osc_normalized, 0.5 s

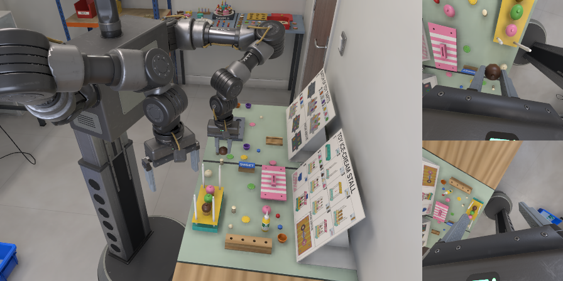R 415 -260 436, 0 0 -100, -47 -88 0, 110. L 363 133 208, 0 1 -100, -95 -32 0, 33. Base. Camera 781 -744 1019, -37 69 -62, 89 46 -2

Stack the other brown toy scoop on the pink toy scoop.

[0.000, -0.002, 0.000, 0.000, 0.000, 0.000, -1.00, -0.039, -0.500, -0.093, 0.000, 0.000, 0.000, 0.99, 0.000, 0.000, 0.000]
